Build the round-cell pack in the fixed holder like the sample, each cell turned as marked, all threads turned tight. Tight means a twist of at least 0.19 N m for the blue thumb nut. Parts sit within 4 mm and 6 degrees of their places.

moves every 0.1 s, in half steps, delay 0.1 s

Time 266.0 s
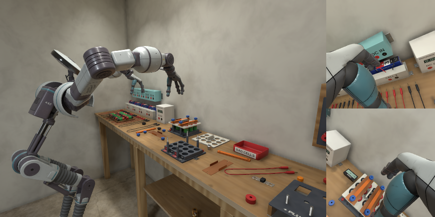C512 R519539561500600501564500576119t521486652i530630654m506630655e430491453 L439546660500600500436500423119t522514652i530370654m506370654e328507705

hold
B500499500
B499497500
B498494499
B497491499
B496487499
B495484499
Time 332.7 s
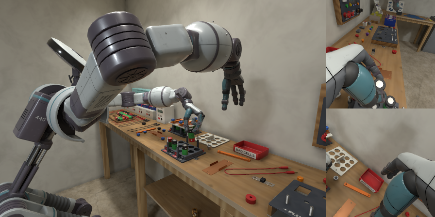C512 R576539445500600501570500572119t521486652i530630654m506630655e479490344 L536579476467578446414500552012t516466653i524422654m509445579e434550575

L500500503
hold
hold
L502506499502500503500
L502514499505500506500
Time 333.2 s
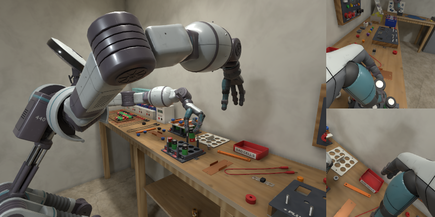C512 R576539445500600501570500572119t521486652i530630654m506630655e479491344 L536579476468578446414500551012t516466653i524422654m509445579e435549575

L500526497507500510500
L502536496509498513500
L502544496508498511500
L500544497506500508500e506508488
L499536498e504508495
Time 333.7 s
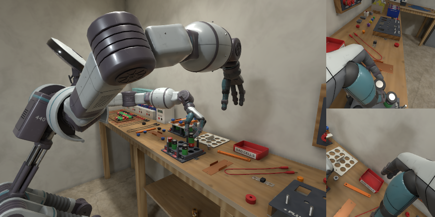C512 R576539445500600501570500572119t521486652i530630654m506630655e479491344 L536587475461578450414490550012t516466653i524422654m509445579e437549571

L500524500e502504499
L498512501e498506501
Le498502501
hold
Lt505479494
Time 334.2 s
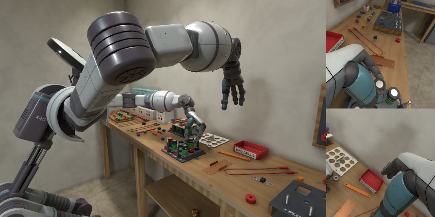C512 R576539445500600501570500572119t521486652i530630654m506630655e479491344 L536593475460578451414488550012t516466653i524422654m509445579e437551571

hold
hold
hold
L499502498
L499506498
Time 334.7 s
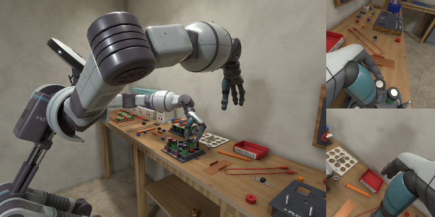C512 R576539445500600501570500572119t521486652i530630654m506630655e479491344 L536593475460578451414488550012t517466653i524422654m509445579e437551571

L499512498
L500516500
L501520502
L501520502
L501516502501500502500
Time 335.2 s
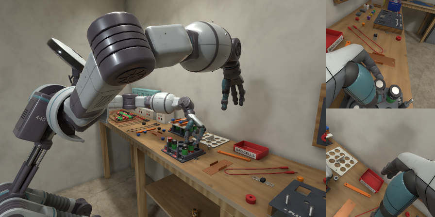C512 R576539445500600501570500572119t521486652i530630654m506630655e479491344 L536597475460578451414488550012t517466653i524422654m509445579e437554571

L501510502
L500506500
hold
hold
hold
hold
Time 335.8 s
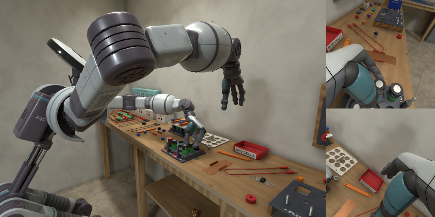C512 R576539445500600501570500572119t521486652i530630654m506630655e479491344 L536599475460578452415487550012t517466653i524422654m509444579e437555570

Lt504484496i502516495
Lt501495499i500505499
Lt500501500i500499500
hold
Li500499500
Lt500501500
Lt501503500i500498500
Lt502505500i499494500m500501504
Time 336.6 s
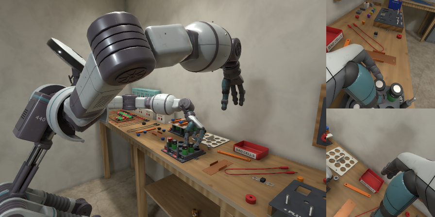C512 R576539445500600501570500572119t521486652i530630654m506630655e479491344 L536599475460578452414487550015t516468653i524419654m509445579e437555570

Lt504504500i499493500m500500507
Lt504502500i499495500m500499509
Lt503500500m500500508
L500492500m499501506
L498482501t501499500m499501505
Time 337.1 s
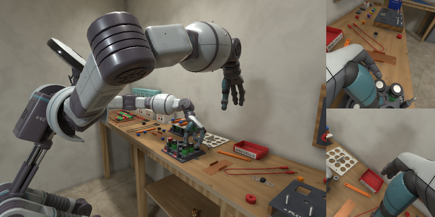C512 R576539445500600501570500572119t521486652i530630654m506630655e479491344 L536599475460578452414487550023t521473653i523413654m509445588e437555570

L491470514502500499500t501497500e492476516
L478464534504502495500t501491499i500506499m500500499e479468535
L459466560507504490500t500500501i499501500m500500501e459466560
L443478581511504487500t500496500i500504500m500500499e438472578
L432486600512504486500m500500498e425476587
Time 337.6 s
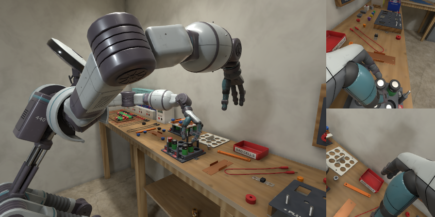C512 R576539445500600501570499572119t521486652i530630654m506630655e479491344 L532592482462581454415489551020t522467653i522407655m508446591e433549578

L428490605512504486500t500503500i500501500m500500501e415480587
L426494606512504486500e407484583
L428494605514504485500e407484576
L427500603514504485500e405488570
L427502603514506485500e398494564
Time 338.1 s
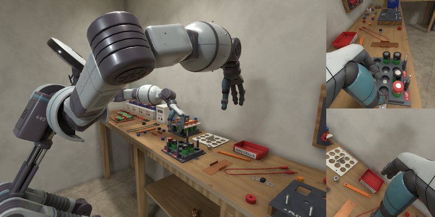C512 R576539445500600501570499572119t521486652i530630654m506630655e479491344 L511590512475591467415496552021t521471653i522413654m508446593e404543604

L429496606514506485500e398492557
L428498608512504486500e396496551
L426502606513504488500e388500547
L428500605514504485500e388500540
L428502605514506485500e390504533
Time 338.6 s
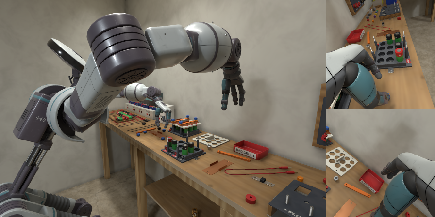C512 R576539445500600501570499572119t521486652i530630654m506630655e479491344 L494590538487597478416501555021t521471653i522413654m508446593e380542616

L427504603514506485500e388508527
L428500605514504485500e387506521
L428502605514504485500e385508515
L427504603513504488500e385510510
L428504605515504487500e388510503
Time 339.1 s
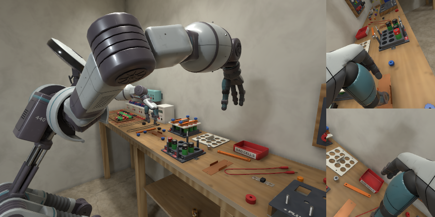C512 R576539445500600501570499572119t521486652i530630654m506630655e479491344 L473590570503600492420507559021t521471653i522413654m508446593e342544624

L428504605514504485500e393512496
L430504604514504485500e392510492
L427506603514504485500e396510487
L427504603514504485500e403512482
L427504603514504485500e407508479
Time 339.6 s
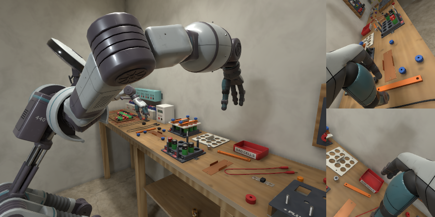C512 R576539445500600501570499572119t521486652i530630654m506630655e479491344 L454591598518598505423511563021t521471653i522413654m508446593e313548621

L430506604514504485500e413504477
L428508605514504485500
L428508605514504485500
L428506605514502485500
L428506602514502485500e438496473
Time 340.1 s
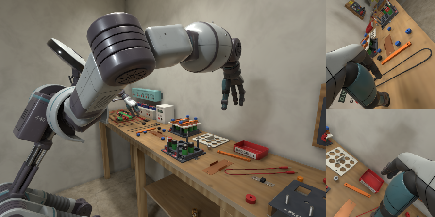C512 R576539445500600501570499572119t521486652i530630654m506630655e479491344 L435593627533593516428514568021t521471653i522413654m508446593e291550614

L428508602514504485500
L428508605514504485500
L428510605514504485500
L428510605514504485500
L428510605514502485500e474500485
